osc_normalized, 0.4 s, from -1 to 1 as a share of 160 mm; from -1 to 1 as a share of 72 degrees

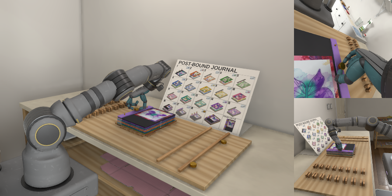R 526 64 889, 1 0 -100, -67 75 0, 14, tips 14 21 91, 15 58 91, 5 37 63. Base. Camera -265 -634 1254, 75 60 -28, 64 -77 5

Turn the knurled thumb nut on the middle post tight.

[-0.002, -0.005, -0.004, 0.000, 0.005, -0.006, 0.78, 0.007, 0.031, 0.000, 0.000, -0.025, 0.007, 0.000, 0.000, 0.000, 0.000, 0.000, 0.000]
